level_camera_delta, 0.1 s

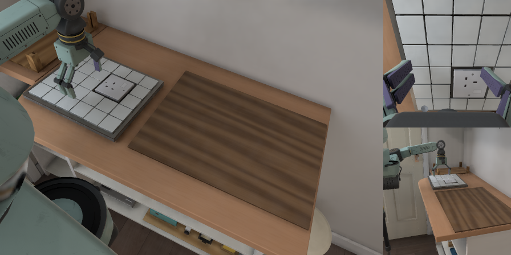R -255 582 619, 0 100 0, 44 0 90, 118. Base. Camera 644, 8 77 63, 99 -11 0

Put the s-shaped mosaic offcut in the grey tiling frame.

R521476462500500500502
